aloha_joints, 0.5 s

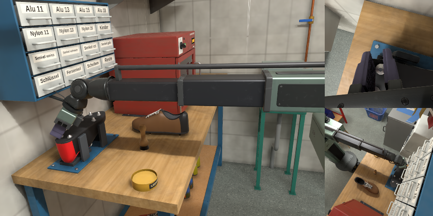R joints -5 208 203 15 -55 -27, 961 115 131, 56 26 -79, 44 -90 2, 16. Torso joints 705. Base. Camera 339 727 474, 33 -88 -34, -94 -33 -6
[-0.083, 0.208, 0.203, 0.263, -0.952, -0.470, 0.17, 0.705, 0.000, 0.000, 0.000]

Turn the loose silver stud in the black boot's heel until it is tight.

[-0.143, 0.207, 0.202, -0.132, -0.921, 0.153, 0.00, 0.705, 0.000, 0.000, 0.000]
